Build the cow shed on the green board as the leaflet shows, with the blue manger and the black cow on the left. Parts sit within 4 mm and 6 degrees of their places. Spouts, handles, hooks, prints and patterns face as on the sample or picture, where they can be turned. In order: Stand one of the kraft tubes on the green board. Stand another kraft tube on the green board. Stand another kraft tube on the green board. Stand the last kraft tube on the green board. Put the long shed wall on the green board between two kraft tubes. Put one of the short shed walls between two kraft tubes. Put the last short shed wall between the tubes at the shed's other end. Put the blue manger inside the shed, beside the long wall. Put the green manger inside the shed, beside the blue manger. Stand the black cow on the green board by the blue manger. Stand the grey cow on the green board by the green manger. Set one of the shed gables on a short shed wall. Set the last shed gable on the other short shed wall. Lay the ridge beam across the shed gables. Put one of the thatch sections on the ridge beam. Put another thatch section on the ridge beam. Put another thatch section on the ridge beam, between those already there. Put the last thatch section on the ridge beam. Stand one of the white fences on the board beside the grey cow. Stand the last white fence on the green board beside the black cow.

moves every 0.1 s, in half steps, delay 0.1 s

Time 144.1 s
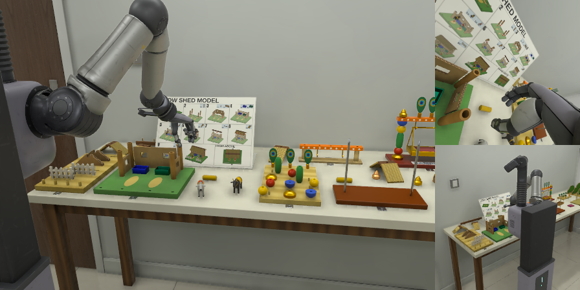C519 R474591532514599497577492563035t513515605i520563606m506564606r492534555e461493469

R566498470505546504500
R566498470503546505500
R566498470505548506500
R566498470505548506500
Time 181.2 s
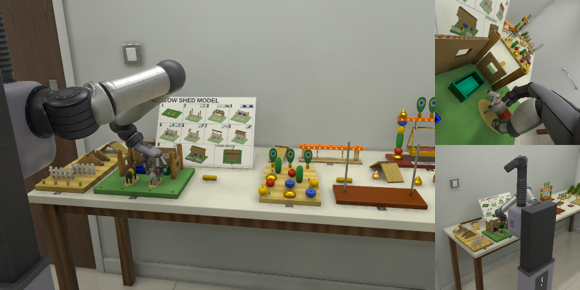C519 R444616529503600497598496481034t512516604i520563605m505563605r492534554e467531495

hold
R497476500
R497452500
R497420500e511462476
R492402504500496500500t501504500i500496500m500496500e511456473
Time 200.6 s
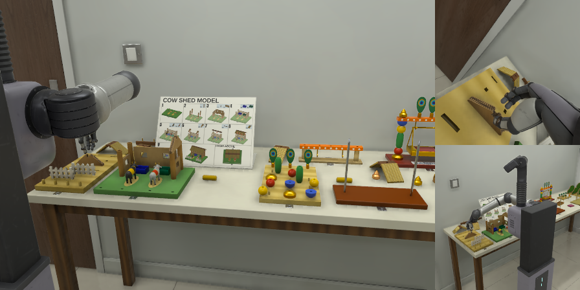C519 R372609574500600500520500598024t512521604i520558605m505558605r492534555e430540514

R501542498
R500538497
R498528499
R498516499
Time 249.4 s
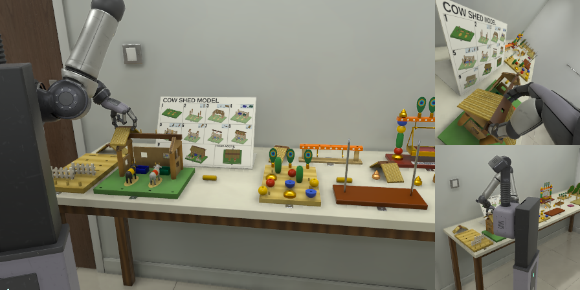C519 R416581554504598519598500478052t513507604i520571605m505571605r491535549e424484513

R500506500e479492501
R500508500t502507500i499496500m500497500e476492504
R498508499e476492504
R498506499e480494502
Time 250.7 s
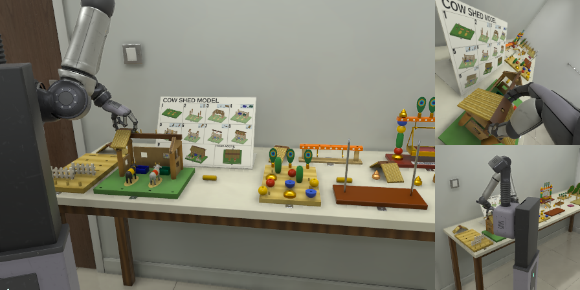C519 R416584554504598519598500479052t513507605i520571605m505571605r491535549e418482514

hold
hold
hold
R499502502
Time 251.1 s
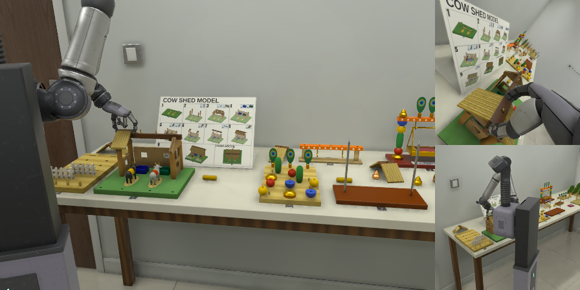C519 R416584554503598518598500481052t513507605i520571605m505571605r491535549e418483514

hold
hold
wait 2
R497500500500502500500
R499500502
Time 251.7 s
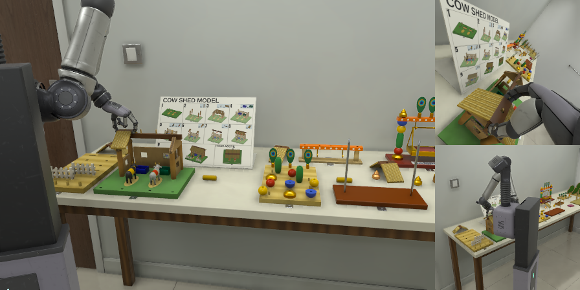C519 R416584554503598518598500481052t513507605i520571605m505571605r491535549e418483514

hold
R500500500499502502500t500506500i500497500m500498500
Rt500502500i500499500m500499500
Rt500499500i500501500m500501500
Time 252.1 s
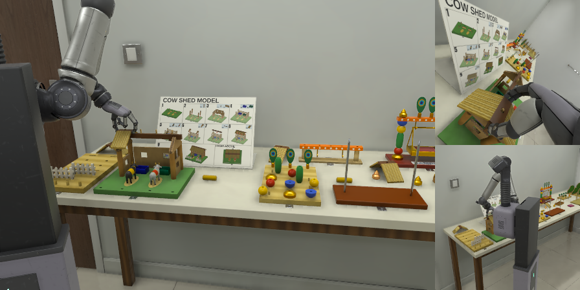C519 R416584554503598518598500480052t513506605i520571605m506571605r491535549e419483514

Rt500498500i500502500m500503500
Rt500497500i500504500m500504500
hold
hold
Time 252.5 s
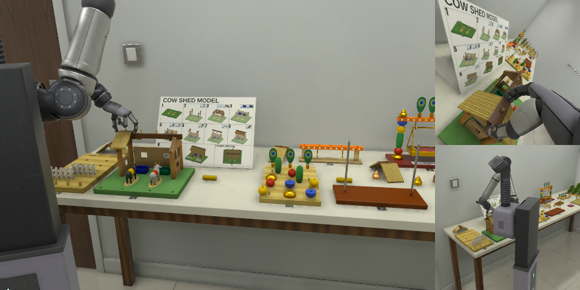C519 R416584554503598517598501480058t513503605i520574605m506573605r491535549e419483514

Rm500503501
hold
hold
Rm500503500
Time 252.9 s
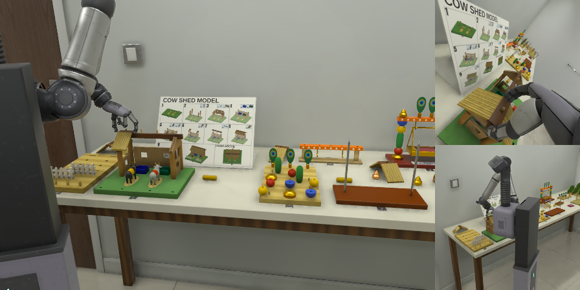C519 R416584554503598517598500480059t513503605i520575605m506574605r491535549e419483514

hold
hold
hold
hold
R497476500m500502501
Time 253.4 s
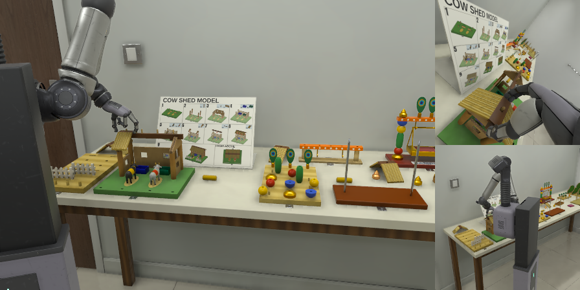C519 R416584554503598517598500480060t513503605i520575605m506575605r491535549e419483514

R496456505500496500500t500497500i500504500m500506501r500500501
R486450525498484499500m500504500r500499504e510490475
R473464545497470498500m500502500r500499505e501500498
R462484564495460496500m500499500e492510524
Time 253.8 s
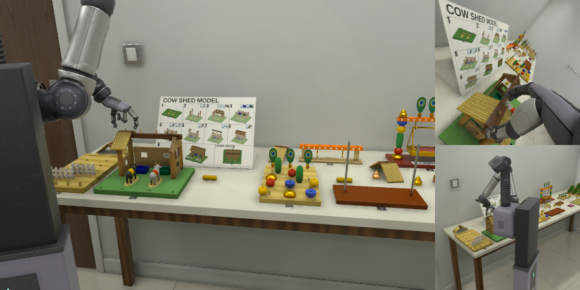C519 R415578556502599517599500484066t513500605i520578605m506580605r491535551e420481511

R459500575495454496500r500500503e483514538
R458510576495454496500e481518544
R458514576495452496500r500500502e483520545
R457516575495452496500e483522545
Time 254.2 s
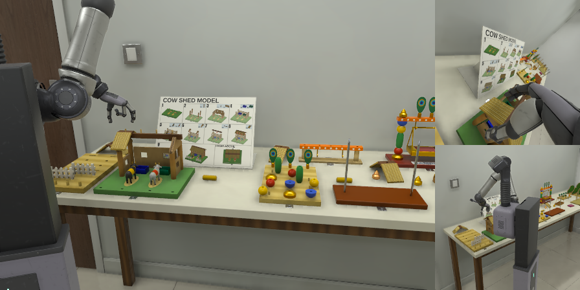C519 R409578568501599514600498510067t513500605i520579605m506579605r491534555e417484517

R458516576495452496500e484524543
R458516576494452498500e485524542
R458516576494452498500e486526540
R458516576495452496500e488528539
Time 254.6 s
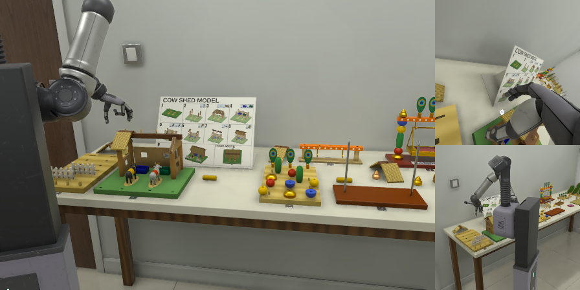C519 R402581581499599510593497537067t513500605i520579605m506579605r491534556e414488525

R457516575497452498500
R458516574497452498500
R458516574495452496500
R459516575495452496500
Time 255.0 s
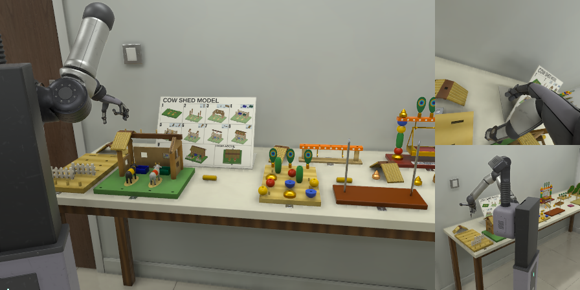C519 R395584594498600507579497561067t513500605i520579605m506579605r491534556e412493531

R458518576495452496500
R458518576494452498500e496544540
R457522575494452498500e495548542
R459532575495454496500e494556543
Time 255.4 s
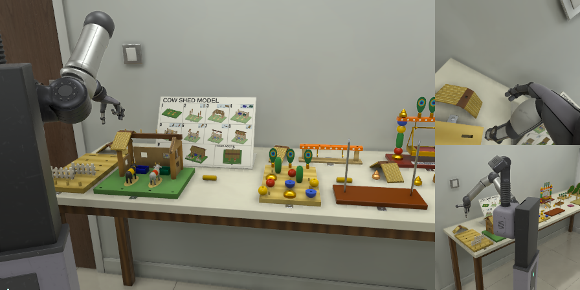C519 R388588607499600503559499581067t513500605i520579605m506579605r491534556e411500538

R460548570497456498500
R470572555498466499500
R480590535498476499500
R489588517
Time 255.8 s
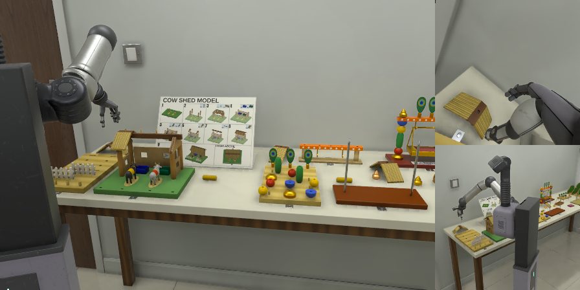C519 R383597618500600500539500592067t513500605i520579605m506579605r491534556e408511545

R495570503
R498542499
hold
hold
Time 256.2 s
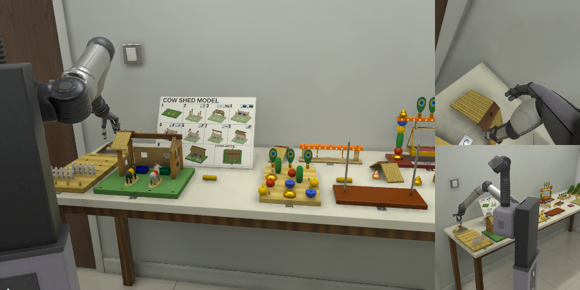C519 R382608620500600499535501594067t513500605i520579605m506579605r491534556e405516548

hold
hold
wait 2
R497518498
R497536495502500501500e497524510
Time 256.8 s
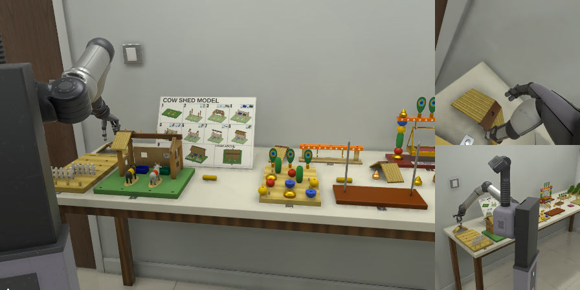C519 R382609620500600500535500594067t513500605i520579605m506579605r491534556e404516548

R497546495
R497540498
R498526499
hold
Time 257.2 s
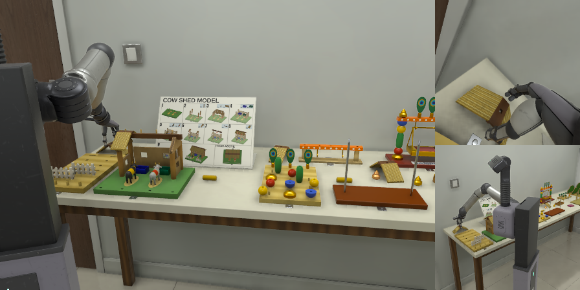C519 R382616619500600500535500594067t513500605i520579605m506579605r491534556e403521550

hold
Rt500504500i500496500m500496500
Rt500505500i500495500m500495500
Rt500505500i500495500
Rt500505500i500495500m500495500
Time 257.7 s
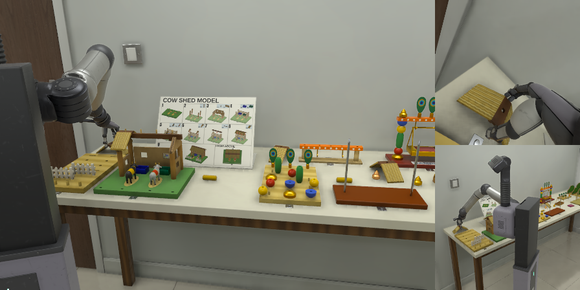C519 R382617619500600500535500594059t513503605i520575605m506575605r491534556e403521550

Rt500505500i500495500m500495500
Rt500505500i500495500m500495500
Rt500499500i500499500m500498500
Rt500504500i500498500r500500499
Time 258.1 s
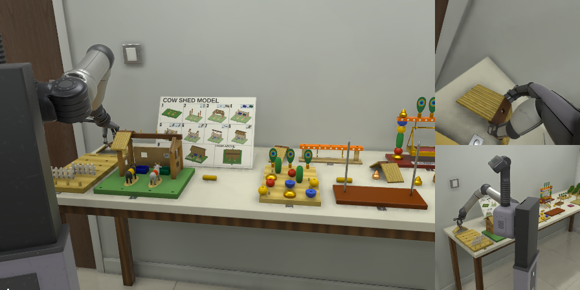C519 R382617619500600500535500594053t513505604i520571605m506571606r491534556e403521550

Rt500508500i500497500m500498499r500500497
Ri500498500
Ri500497500m500497499
Ri500496500r500500498
Rr500500498
Rr500500498
hold
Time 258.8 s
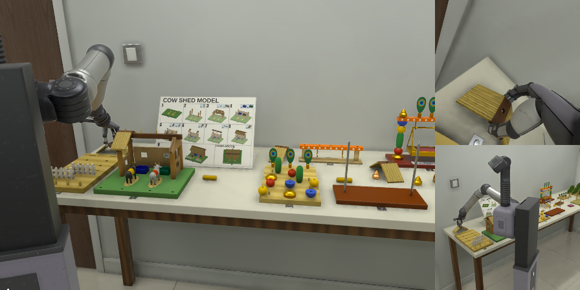C519 R382617619500600500535500594052t513507605i520571605m506571605r491534551e403521550

Rr500501498e484494498
Re457484494
Re429478490
R498498496e414480486
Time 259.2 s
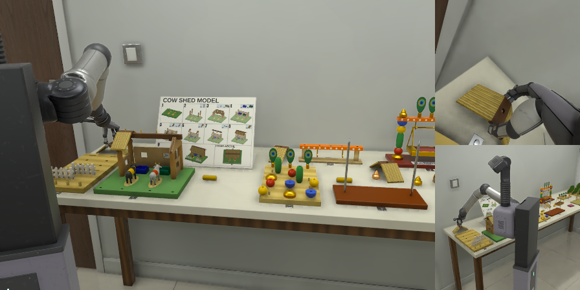C519 R382617619500600500535500594052t513507605i520571605m506571605r491535549e398519549

Re411488484
Re417496483
Re424500481
R500498500e437508486
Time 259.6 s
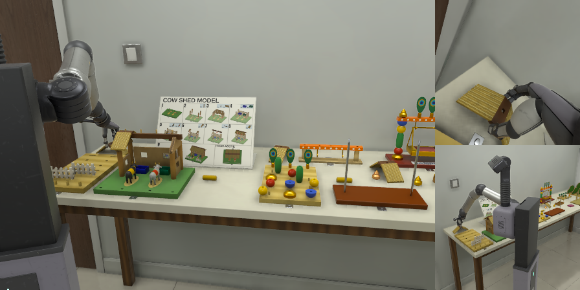C519 R382617619500600500535500594052t513507605i520571605m506571605r491535549e384518547

Re449510488
Re456510488
R498490499e466504489
R498472499e486486489
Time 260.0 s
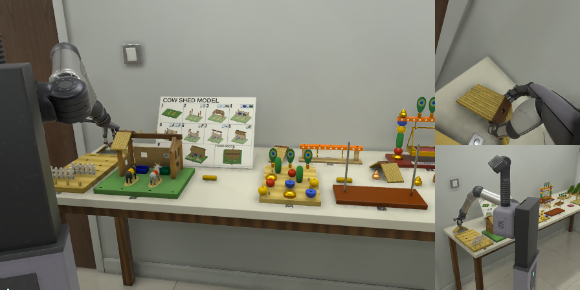C519 R382616619500600500535500594052t513507605i520571605m506571605r491535549e376519545

R498446499e507462485
R500414497
R500388497t502507500i499496500
R500370497
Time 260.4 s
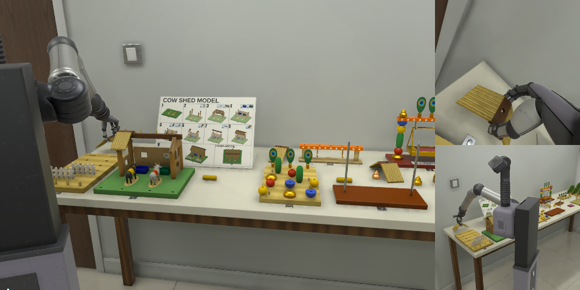C519 R382605619500600500535500594052t513507605i520571605m506571605r491535549e378511541

R500362497
R502362494
R508364486500506500500
R525374468500516500500e540430445
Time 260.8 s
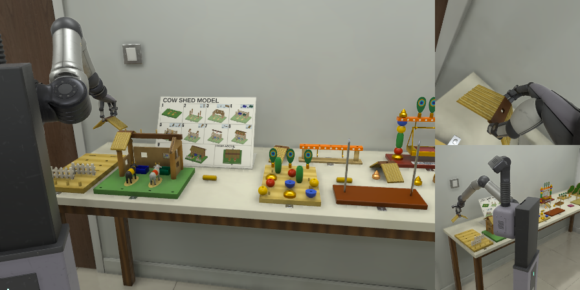C519 R382582619500600500536500593052t514507605i520571605m506571605r491535549e387497534

R541392451500526500500t499507500
R556424432500536500500
R566452422500544500500
R570476417498548499500
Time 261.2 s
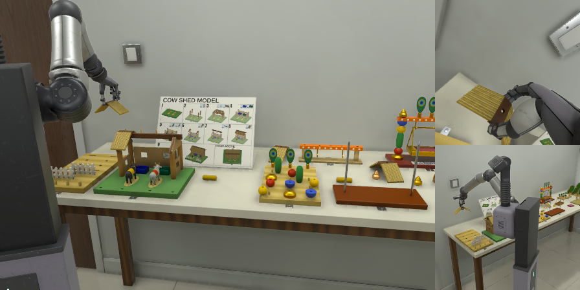C519 R391568609500600501552500585052t513507605i520571605m506571605r491535549e389487524

R571490419498548499500
R572498417498548499500
R572498417500548500500
R572498417500548500500e491480460
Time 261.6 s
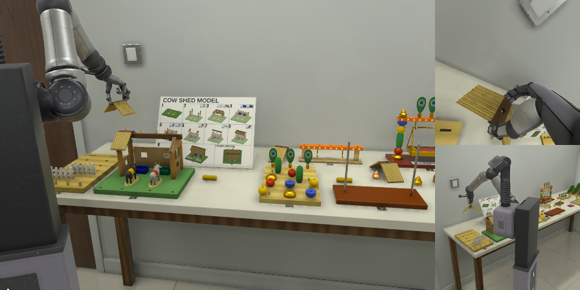C519 R403567596500600500574500568052t513507605i520571605m506571605r491535549e386483515

R571498416500548500500
R572500417498546499500
R572500417498546499500
R572498417500548500500
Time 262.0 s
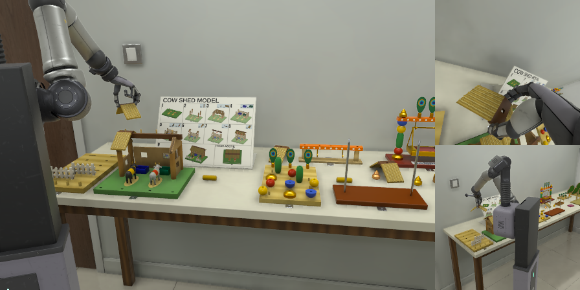C519 R415567582500600500589500545052t513507605i520571605m506571605r491535549e384480509

R571498416500548500500
R571498416500548500500
R570500417498548499500e506492482
R571500419498548499500e508494486
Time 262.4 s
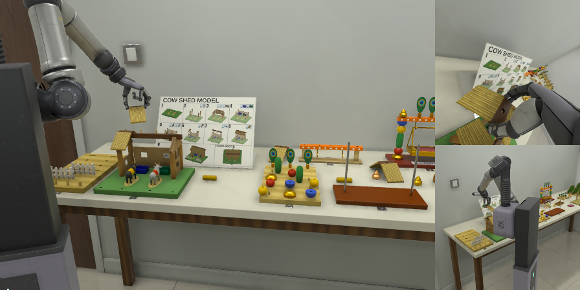C519 R427567568500600501598500519052t513507605i520571605m506571605r491535549e384478505

R571502419498548499500e503498492
R572506417500548500500
R567518420500544500500
R555544436500536500500
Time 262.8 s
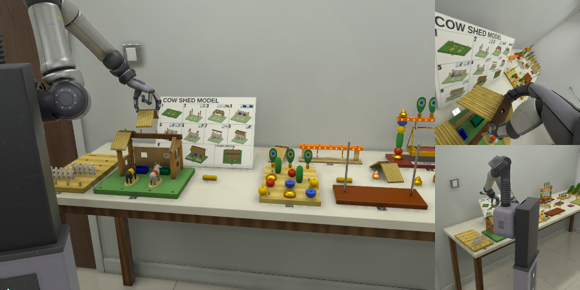C519 R439568555500600501600501492052t513507605i520571605m506571605r491535549e385478504

R538566454498526499500
R520570475
R509558489
R501534496500502500500
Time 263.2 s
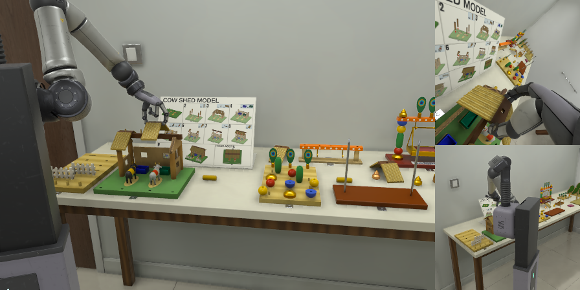C519 R445579549500600500598500480052t513507605i520571605m506571605r491535549e384482513

hold
hold
hold
R497498500
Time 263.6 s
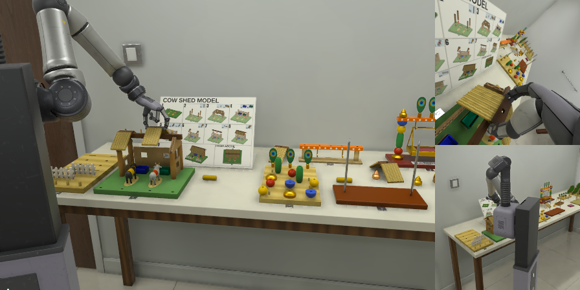C519 R445581549499600500598501480052t513507605i520571605m506571605r491535549e385483515

hold
hold
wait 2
R500500500504500498500
R500502500508502499500
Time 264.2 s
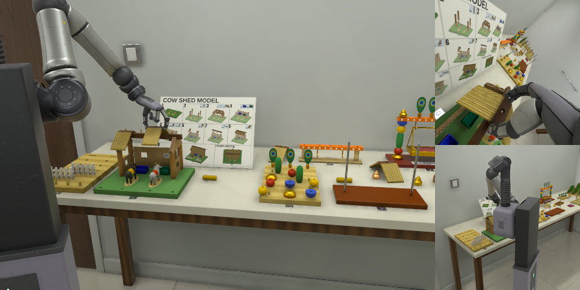C519 R445581549500600501598501480052t513507605i520571605m506571605r491535549e384483515

R500502500
R500502500506502499500
R500504500
R500506500
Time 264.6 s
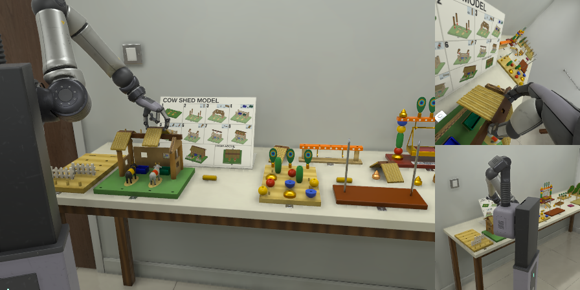C519 R445581549500600504598501479052t513507605i520571605m506571605r491535549e384483516

R498508499
R498508499
R498506499
hold
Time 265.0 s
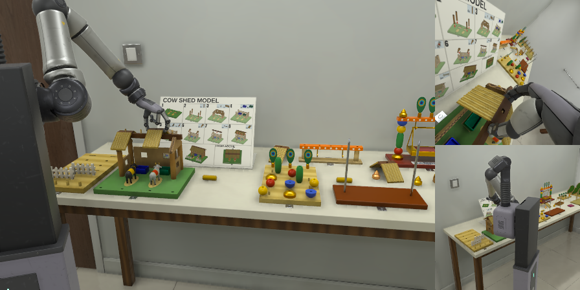C519 R445583549500600504598501479052t513507605i520571605m506571605r491535549e383484517

hold
hold
R498506499
R498510499
R498510499
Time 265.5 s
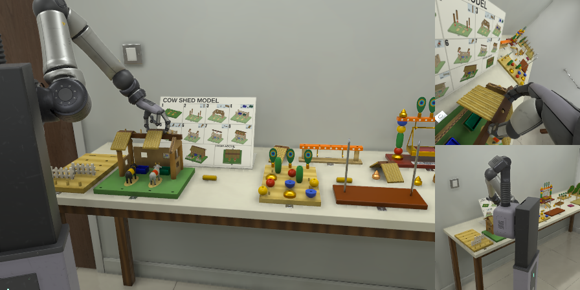C519 R445584549500600504598501479052t513507605i520571605m506571605r491535549e383485518

Rt500505500i500498500m499498500
Rt500502500i500499500m500499500
Rt500499500i500501500m500501500
Rt500498500i500502500m500503500
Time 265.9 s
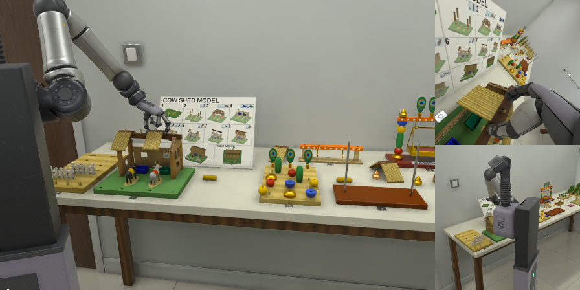C519 R445584549500600504598501479053t513506605i520571605m506571604r491535549e383485519

Rt500497500i500503500m500504500
Ri500503500
Rt500499500
Rm500503501
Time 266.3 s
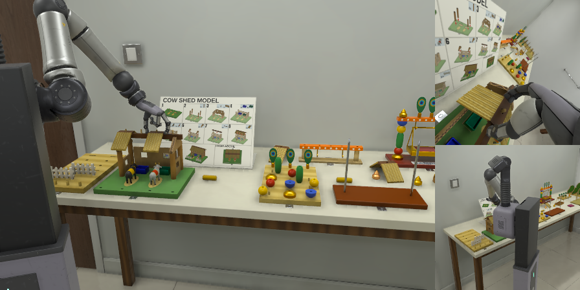C519 R445585549500600504598500479058t513503605i520574605m506573604r491535549e383485519

hold
hold
Rm500503501
hold
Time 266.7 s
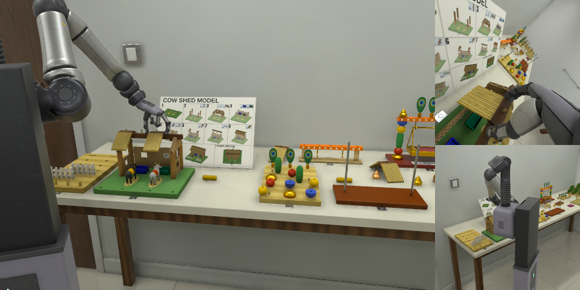C519 R445584549501600504598500479059t513503605i520575605m506574605r491535549e383485519

hold
R498502499
hold
R498494499
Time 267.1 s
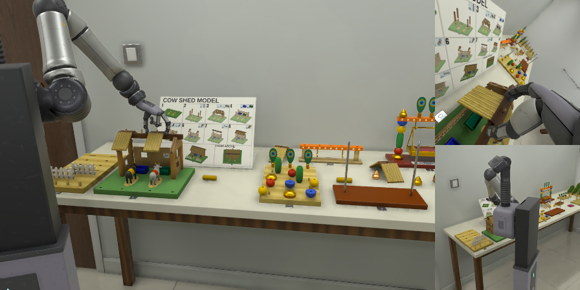C519 R445584549501600504598500479059t513503605i520575605m506575605r491535549e383485519

R498474499
R496452505500496500500t500497500i500504500m500507500r500499502
R486440517500482500500m500504500r500499504
R477442533500468500500t500497500m500502500r500499504
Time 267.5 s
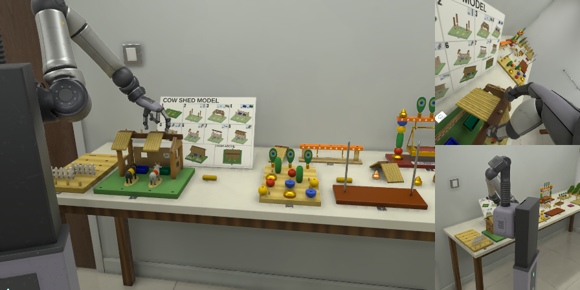C519 R445579550500600504598500482065t513501605i520578605m506580605r491534551e383482513

R470454542500458500500r500500504e508476453
R467466548500454500500r500500503e511482463
R465474549500454500500e512486471
R463478550500454500500e513488477
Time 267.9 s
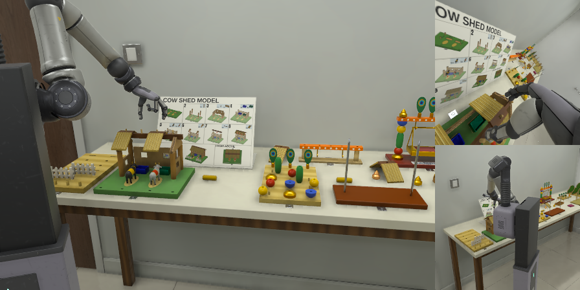C519 R440572557499600504600500507067t513500605i520579605m506580605r491534555e384479506

R460478548498452499500
R459478546498452499500
R456478544498452499500
R454478543500452500500
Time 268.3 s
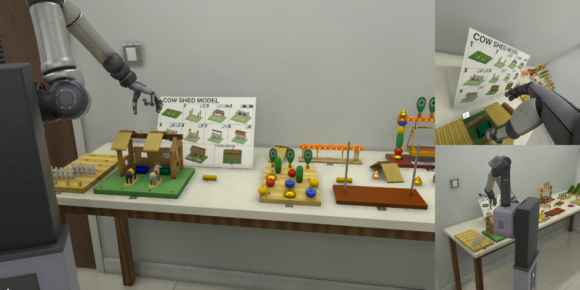C519 R433569566499600503594500534067t513500605i520579605m506580605r491534555e387477503

R451480540500452500500
R448480538500454500500e514492483
R446480537500454500500e498498486
R445478535500454500500e483500489
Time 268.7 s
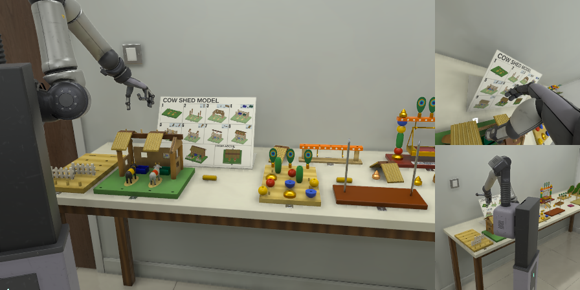C519 R425566572498600502582500558067t513500605i520579605m506580605r491534555e389476500

R443480534500452500500e476504492
R443478531500452500500e473504492
R441480530500452500500e476504492
R439478529500452497500e478504493
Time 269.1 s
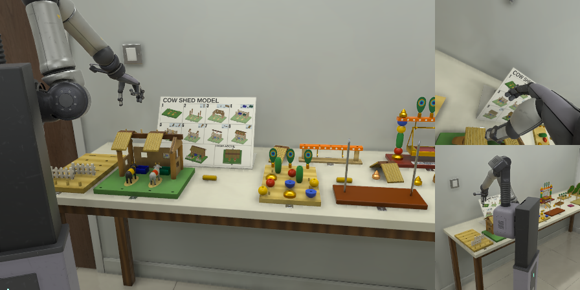C519 R416562578498600501563500578067t513500605i520579605m506580605r491534555e384477499

R436480526500452497500e481504495
R435480525500452497500e482504494
R433480524500452500500e484504495
R433480521500452500500e485504496
